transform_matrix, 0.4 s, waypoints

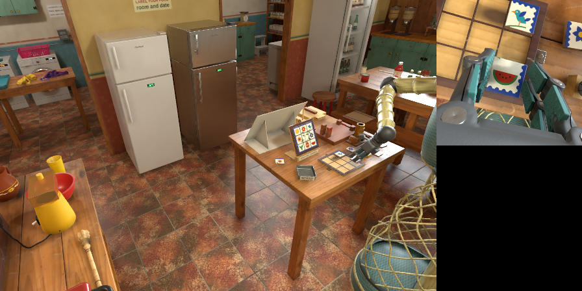R 457 42 65, 48 0 -88, -13 -99 -7, 51. Base. Camera -77 1477 1001, 68 -51 -53, -62 -78 -5
matrix: 0.869 -0.133 0.477 0.457 -0.151 -0.989 -0.002 0.042 0.472 -0.070 -0.879 0.065; gripper: 0.051
base: 0.000 0.000 0.000

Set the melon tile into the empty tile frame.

matrix: 0.868 -0.139 0.477 0.456 -0.155 -0.988 -0.005 0.042 0.472 -0.069 -0.879 0.060; gripper: 0.041
base: 0.000 0.000 0.001
